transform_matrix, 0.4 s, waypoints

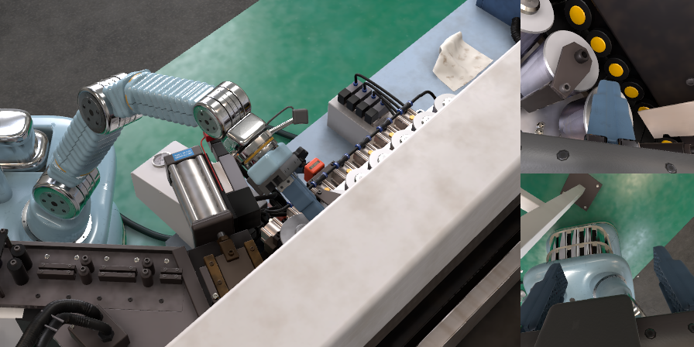R 424 -202 839, 0 0 -100, 0 -100 0, 94. L 381 726 974, 60 67 -45, 75 -26 61, 0. Camera 1145 671 2139, -59 -2 -81, -1 100 -2
right matrix: 1.000 0.000 -0.002 0.424 0.000 -1.000 -0.001 -0.202 -0.002 0.001 -1.000 0.839; gripper: 0.094
left matrix: -0.293 0.748 0.595 0.381 0.697 -0.259 0.669 0.726 0.655 0.610 -0.446 0.974; gripper: 0.000

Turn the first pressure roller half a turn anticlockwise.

right matrix: 1.000 0.000 -0.001 0.424 0.000 -1.000 0.000 -0.203 -0.001 0.000 -1.000 0.839
left matrix: -0.289 0.748 0.597 0.376 0.703 -0.258 0.663 0.698 0.650 0.611 -0.451 0.968
